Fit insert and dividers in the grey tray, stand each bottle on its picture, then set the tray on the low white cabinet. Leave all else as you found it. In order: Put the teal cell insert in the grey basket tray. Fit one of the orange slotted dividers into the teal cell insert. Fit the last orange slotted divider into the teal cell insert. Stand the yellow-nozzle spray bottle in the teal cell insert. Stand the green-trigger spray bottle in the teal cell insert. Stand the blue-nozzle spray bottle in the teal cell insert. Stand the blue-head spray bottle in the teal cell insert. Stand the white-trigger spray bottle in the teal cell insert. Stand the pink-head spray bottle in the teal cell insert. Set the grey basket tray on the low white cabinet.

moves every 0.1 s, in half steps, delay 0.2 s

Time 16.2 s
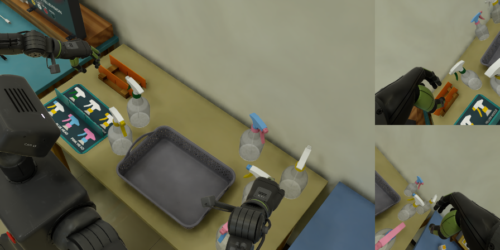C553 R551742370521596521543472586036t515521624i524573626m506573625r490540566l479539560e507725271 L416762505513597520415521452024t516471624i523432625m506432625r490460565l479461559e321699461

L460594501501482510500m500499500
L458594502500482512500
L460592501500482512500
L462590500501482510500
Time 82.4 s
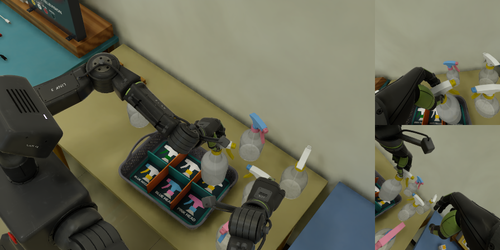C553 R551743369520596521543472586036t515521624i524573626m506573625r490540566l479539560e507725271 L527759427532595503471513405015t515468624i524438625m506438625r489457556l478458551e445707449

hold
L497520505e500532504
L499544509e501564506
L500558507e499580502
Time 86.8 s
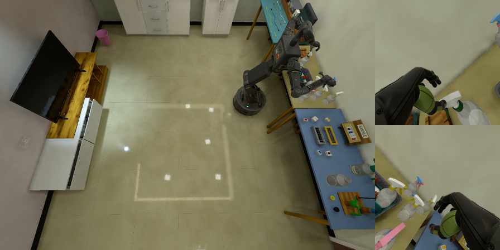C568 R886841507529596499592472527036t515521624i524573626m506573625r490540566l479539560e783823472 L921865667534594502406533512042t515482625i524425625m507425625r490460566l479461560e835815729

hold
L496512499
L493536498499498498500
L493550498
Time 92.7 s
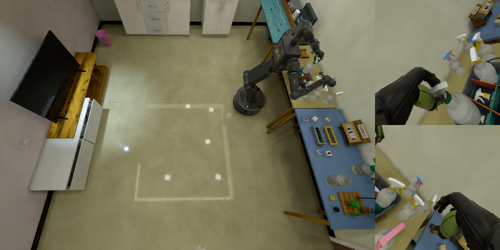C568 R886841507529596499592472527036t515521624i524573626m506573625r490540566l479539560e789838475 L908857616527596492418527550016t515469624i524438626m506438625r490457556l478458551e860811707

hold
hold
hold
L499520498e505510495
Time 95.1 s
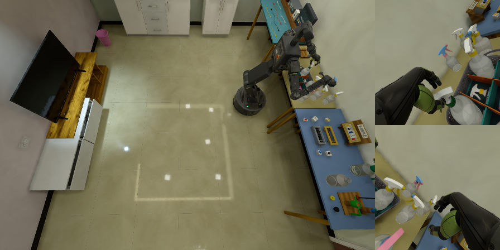C568 R896847511530595497593471523042t515519624i524575626m506576625r490540566l479539560e798843478 L908868618528596492418528550039t515480624i524427625m506426625r490459564l478460558e859817708

R581552547497510495500 L477472597505498495500
R578550545498510494500 L474480604505496495500
R572546543498510494500 L474480602505496495500l500501501
R556538532497508495500 L474480602505498495500
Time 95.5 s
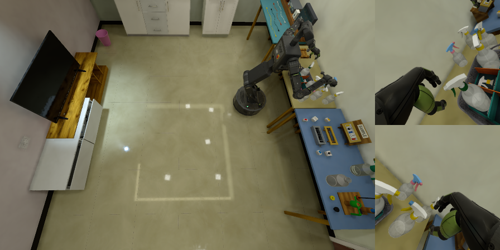C568 R914859520532594493594469516042t515518624i524575626m506576625r490540566l479539560e815855488 L904861638532595495418530549041t515481624i524425625m506425625r490460566l479460559e844813724

R539526521499506496500 L476480602505498495500
R519512509499504498500 L475480600505496495500
L475478600507496494500
L476480596507498494500
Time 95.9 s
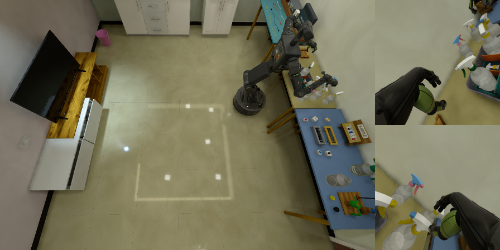C568 R923866526534594491594467512042t515518624i524575626m506576625r490540566l479539560e822860496 L898857660536593499418532548041t515482624i524425625m506425625r490460566l479461560e819814736

L478482589505498495500
L484486571503496495500
L488490549
L494494524502500499500
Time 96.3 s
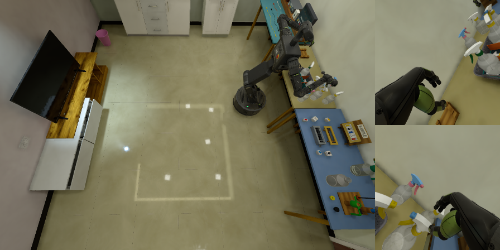C568 R923866526534594490594467512042t515518624i524575626m506576625r490540566l479539560e822860496 L894853680540592503419534547041t515482624i524425625m506425625r490460566l479461560e798815739

Le493506498
hold
hold
R496520499
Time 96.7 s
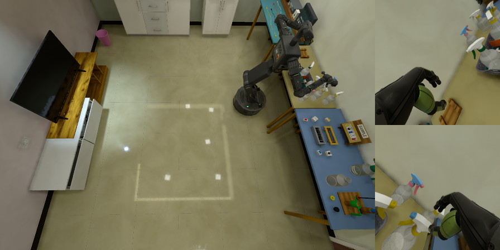C568 R923866526534594490594467512042t515518624i524575626m506576625r490540566l479539560e823860496 L893853683540592503419534547041t515482624i524425625m506425625r490460566l479461560e795816740

R496544499
R498554499
R499550498501500498500 L498498499
R498538499
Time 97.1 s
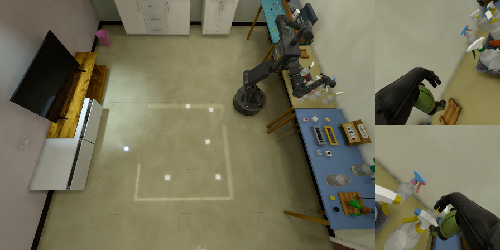C568 R923874525534594490594467512042t515518624i524575626m506576625r490540566l479539560e820863497 L893853683540592504419534548041t515482624i524425625m506425625r490460566l479461560e795816740

R498522499
R498508501
hold
hold
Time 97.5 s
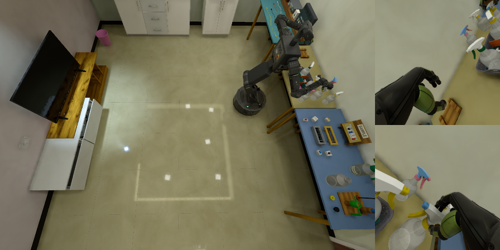C568 R923880525535593491593466512042t515518624i524575626m506576625r490540566l479539560e817866497 L893853683540592504419534548041t515482624i524425625m506425625r490460566l479461560e795816740

R498498499t500506500i500495500m500495500
hold
Ri500494500m500495500
Rt500504500i500494500m500495500
Rt500504500i500494500m500495500
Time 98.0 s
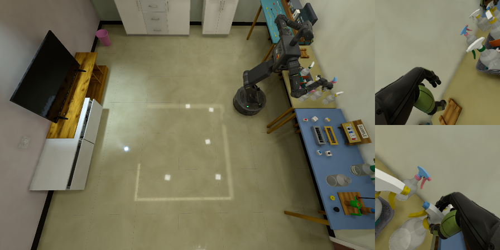C568 R923880525535593491593466512033t515523624i524571626m506571625r490540566l479539560e817866497 L893853683540592504419534548041t515482624i524425625m506425625r490460566l479461560e795816740

Rt500504500i500494500m500495500
Rt500504500i500494500m500495500
Rt500504500i500494500m500495500
Rt500504500i500496500m500495500
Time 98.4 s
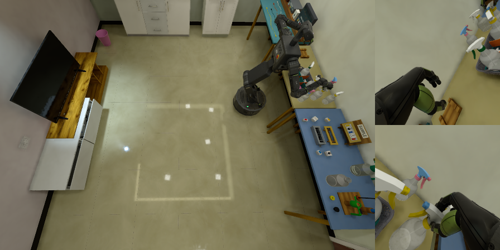C568 R923880525535593491593466512022t515528624i524564626m506566625r490540566l479539560e817866497 L893853683540592504419534548041t515482624i524425625m506425625r490460566l479461560e795816740

Rt500499500i500500499m500494500
Rt500506499i499496499m500498499
Rt501512497i499493498m500496498r500500497l500501498
R498494499t501517495i499492498m500495497l501500497
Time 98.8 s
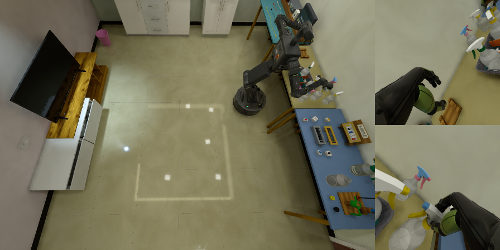C568 R923880525535593491593466512019t515527625i524561625m506561626r490540566l479539560e817866497 L893853683540592504419534548041t515482624i524425625m506425625r490460566l479461560e795816740

R498472499i499492497m500494497r500500497l501500497
R498442499t501516495i498491497m500493497r500500497l501501497
R496420501r500500497l501501498
R496406501r500500497l500500498
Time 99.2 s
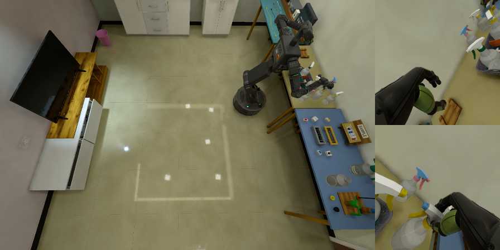C568 R923874525535593491593466512016t515530624i524560625m506561625r490540562l479539556e819864497 L893853683540592504419534548041t515482624i524425625m506425625r490460566l479461560e795816740

R496398501t502516495r500501497l500500498
R496394501
R495394503r500501497l500501498
R495394503500498500500
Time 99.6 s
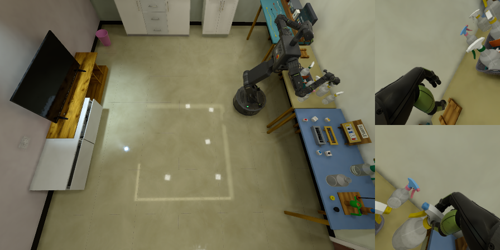C568 R923852526535593491593466512016t515530624i524560625m507561625r490540559l479540553e827855495 L893853683540592504419534548041t515482624i524425625m506425625r490460566l479461560e795816740

R492394508
R488398516501496502500r500501499l500501499
R480406532501490502500
R472418551498486501500
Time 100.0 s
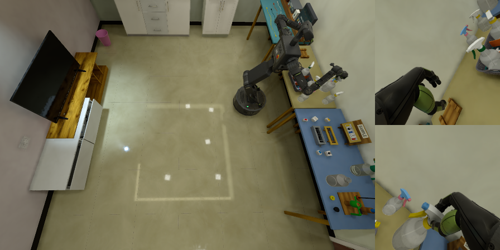C568 R921830528534594492593467513016t515530624i524560626m507561625r490541557l478541552e838844496 L893853683540592504419534548041t515482624i524425625m506425625r490460566l479461560e795816740

R463440570498482501500r500501499
R456462584501478502500
R454482589501476502500
R454494589499476502500
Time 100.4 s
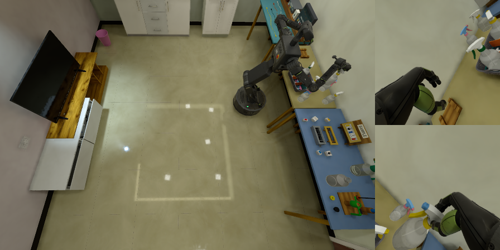C568 R914816543534594496591468526016t515530624i523560626m507561625r490542556l478542551e846837501 L893853683540592504419534548041t515482624i524425625m506425625r490460566l479461560e795816740

R454498589499476502500
R454498591501476502500
R454502591501476502500e520482521
R454506589501476502500e517480518
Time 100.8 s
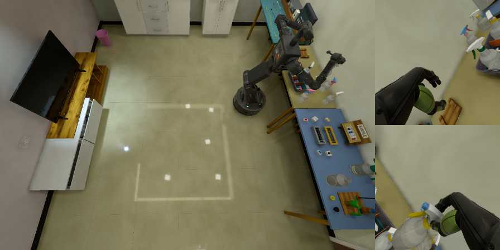C568 R904816564533594501585470543016t515530624i523560626m507561625r490542556l478542551e852836508 L893853683540592504419534547041t515482624i524425625m506425625r490460566l479461560e795816740

R453518585501478502500
R455530585501478502500
R459544579499478502500
R463556572499480502500
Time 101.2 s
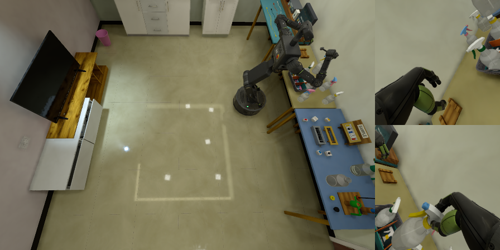C568 R894820584532595506577471557016t515530624i523560626m507561625r490542556l478542551e856836514 L893853683540592504419534547041t515482624i524425625m506425625r490460566l479461560e795816740

R468566565501482502500
R470574558501484502500
R471580553501486502500
R472582551501486502500
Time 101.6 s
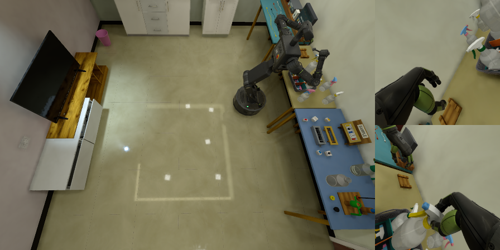C568 R887835599529595509569473568016t515530624i523560626m507561625r490542556l478542551e855845521 L893853683540592504419534547041t515482624i524425625m506425625r490460566l479461560e795816740

R474578549500486500500
R475572544500488500500
R480556534502490501500
R487538522502494499500
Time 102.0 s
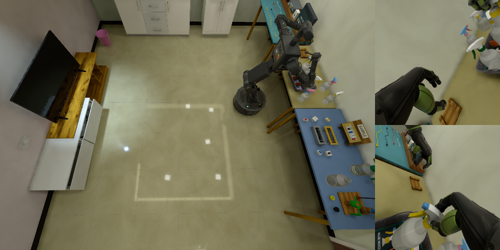C568 R881853610527596512562474574016t515530624i523560626m507561625r490542556l478542551e850857524 L893853683540592504419534548041t515482624i524425625m506425625r490460566l479461560e795816740

R492518510500496500500
hold
Rt503516496i499492498r499501500
hold
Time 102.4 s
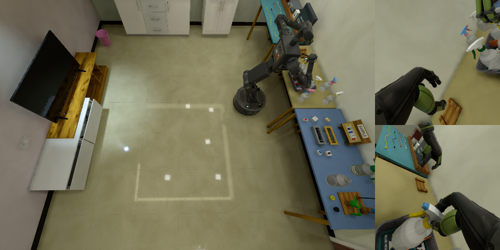C568 R880858614526596513559474576016t515530624i523560626m507561625r490542556l478542551e848860525 L893853683540592504419534548041t515482624i524425625m506425625r490460566l479461560e795816740

hold
hold
R499498496
hold
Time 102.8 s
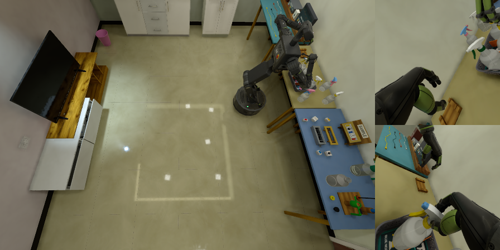C568 R880858614526596513559474576016t516530625i524560626m507561625r489543556l478542551e848860525 L893853683540592504419534548041t515482624i524425625m506425625r490460566l479461560e795816740

R497498497
hold
hold
hold
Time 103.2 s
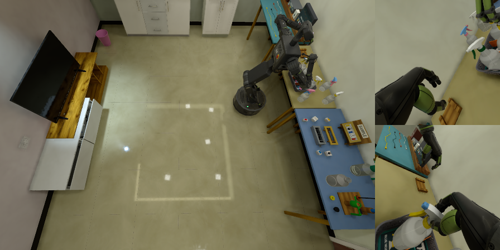C568 R880858614526596513559474576016t516530625i524560626m507561625r489543556l478542551e848860525 L893853683540592504419534548041t515482624i524425625m506425625r490460566l479461560e795816740

R496522501
R497546503
R498558501
R498558499
R498554499
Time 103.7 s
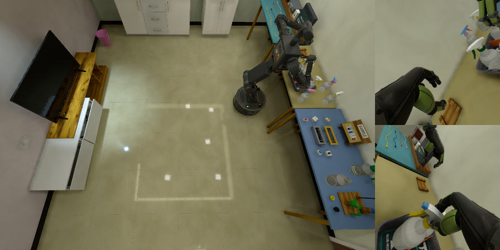C568 R880865614526596513559474576016t516530625i524560626m507561625r489543556l478542551e844864524 L893853683540592503419534547041t515482624i524425625m506425625r490460566l479461560e795816740

R498548499
R498534499
R498518499t501512496i499494498m499496498
R499508498t500504499i500498499m500498499
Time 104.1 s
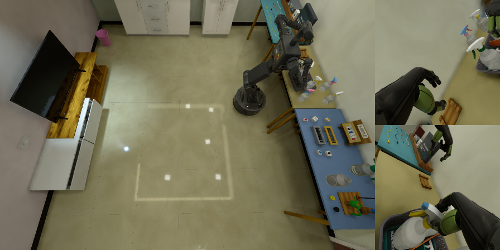C568 R879877614526596513559474576016t516530625i524560626m507561625r489543556l478542551e838869522 L893853683540592504419534547041t515482624i524425625m506425625r490460566l479461560e795816740

Rt500499500i500501500m500501500
Rt500497500i500503500m500503500
Rt500495500i500505500m500505500
Rt500492499i500511499m500509500r500499502l501498502
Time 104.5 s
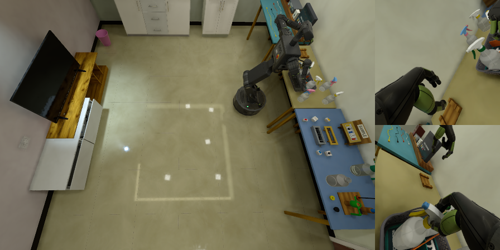C568 R880878614526596513559473576018t516528625i524561626m506562625r489543556l478542551e837869521 L893853683540592504419534548041t515482624i524425625m506425625r490460566l479461560e795816740

Rt500496500i500508500m500506501r500498506l500499503
Ri500504500m500503500r500499504l501498506
R498492499t500501500
R498468499r500500502l500500503
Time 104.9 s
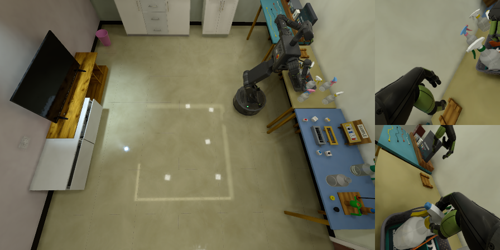C568 R880879614526596513559474576033t515522624i524571626m506570625r490541560l478540554e837870521 L893853683540592504419534548041t515482624i524425625m506425625r490460566l479461560e795816740

R497438497t499496500i500505500m500506500l500500502
R506418492502504499500r500500502
R519416485502508499500r500500502
R547444467504520501500m500501500r500500502l501500501
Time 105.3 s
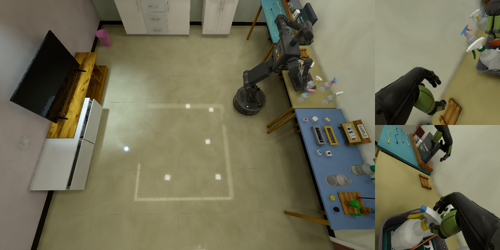C568 R880870614526596513559473576037t515521624i524573626m506573625r490541562l478539558e843865523 L893853683540592504419534548041t515482624i524425625m506425625r490460566l479461560e795816740

R573476449508530500500r500500502
R585492440510534499500
R587496439510536499500r500499501
R588498441510536499500
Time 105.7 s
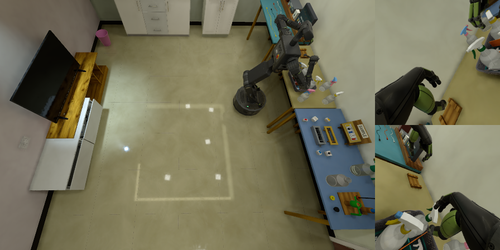C568 R893860606528595513571470563042t515519625i524575626m506575625r490541565l479539559e845862521 L893853683540592503419534547041t515482624i524425625m506425625r490460566l479461560e795816740

R588498441512536499500r500499501
R588498441510536499500
R586498442510534499500
R586498442510534499500e510490506
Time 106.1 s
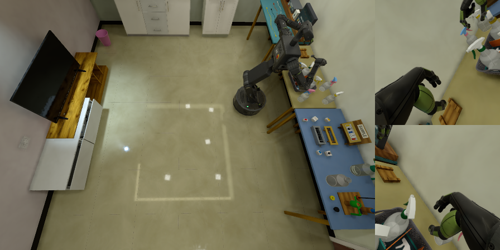C568 R913860593531594512586467539042t515519625i524575626m506575625r490540566l479539559e845861520 L893853683540592504419534547041t515482624i524425625m506425625r490460566l479461560e795816740

R587502439510536499500e513488511
R588504441510536497500e517490518
R586506442510536497500
R586508442510536499500
